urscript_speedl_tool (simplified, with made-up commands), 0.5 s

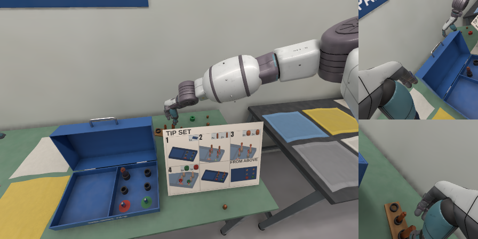R -41 515 572, 0 100 0, -51 0 86, 34, tips 21 30 153, 30 85 155, 6 85 154. L -553 293 196, -1 100 1, -28 1 -96, 119, tips 22 14 152, 30 -130 154, 6 -130 154. Base. Head -10 42. Camera 649, 0 67 74, 100 0 0

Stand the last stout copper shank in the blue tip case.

right: speedl(in_tool([0.000, 0.000, 0.019, 0.00, 0.00, 0.00]), a=5)
right: rq_move(181)
right: set_thumb([0.000, 0.000, 0.000])
right: set_index([0.000, 0.000, 0.000])
right: set_middle([0.000, 0.000, 0.000])
left: speedl(in_tool([0.000, 0.000, 0.000, 0.00, 0.00, 0.00]), a=5)
left: rq_move(0)
left: set_thumb([0.000, 0.000, 0.000])
left: set_index([0.000, 0.000, 0.000])
left: set_middle([0.000, 0.000, 0.000])
set_base([0.000, 0.000, 0.000])
set_head([0.00, 0.00])
